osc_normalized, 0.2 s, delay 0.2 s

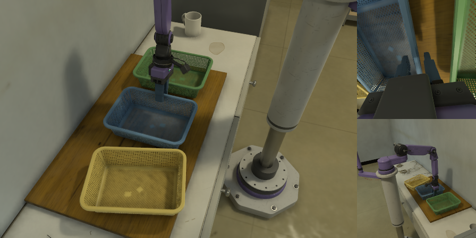R 392 -229 86, 16 16 -97, -69 -68 -23, 32. Camera 680 499 833, -29 -60 -75, -89 45 -1

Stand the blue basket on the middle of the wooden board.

[0.000, 0.000, 0.000, 0.000, 0.000, 0.000, 0.58]
